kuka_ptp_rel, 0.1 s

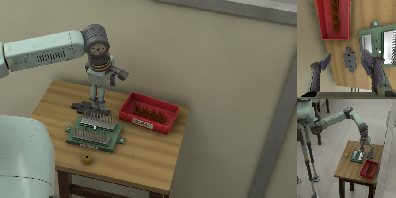R joints -16 107 80 96 83 88 38, 696 -323 101, 21 -14 -97, -84 48 -26, 85. Torso joints 528. Base. Camera -457 -253 1065, 75 -13 -65, -12 -99 7

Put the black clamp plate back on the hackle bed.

PTP_REL {A1 2.73, A2 -0.30, A3 1.59, A4 -4.79, A5 -1.74, A6 2.65, A7 0.14}
GRIP(45.1)
